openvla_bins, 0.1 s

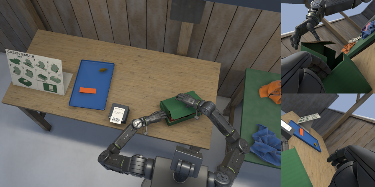R 265 59 1725, -31 13 94, -76 -63 -16, 76, tips 13 -6 104, 18 82 105, 3 83 105, -11 83 102, -23 82 89. L 154 172 1822, 63 6 78, -69 51 51, 44, tips 12 -11 104, 18 -67 105, 3 -68 105, -11 -68 103, -23 -70 92. Base. Camera 2594, -2 -43 -90

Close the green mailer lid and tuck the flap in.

126 121 126 125 129 127 228 128 128 128 128 128 128 128 128 128 128 128 128 128 128 128 128 128 128 128 128 128 93 128 128 128 128 128 128 128 129 128 128 128 128 128 128 128 128 128 128
